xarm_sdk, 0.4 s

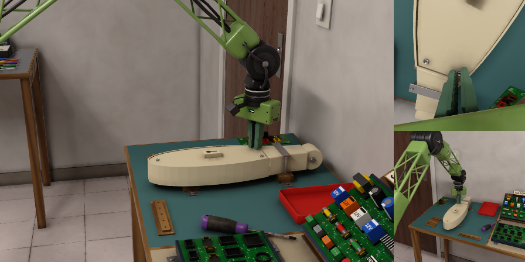R 980 -9 866, 0 0 -100, -62 78 0, 7. Base. Camera 583 -1248 1414, 18 92 -36, 98 -19 0
arm.set_servo_cartesian([979.7, -8.6, 865.8, -179.9, 0.2, -141.5])
arm.set_gripper_position(59)
base.move(0.0, 0.0, 0.0)

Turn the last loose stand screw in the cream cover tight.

arm.set_servo_cartesian([979.7, -8.6, 864.8, -179.9, 0.2, -158.6])
arm.set_gripper_position(2)
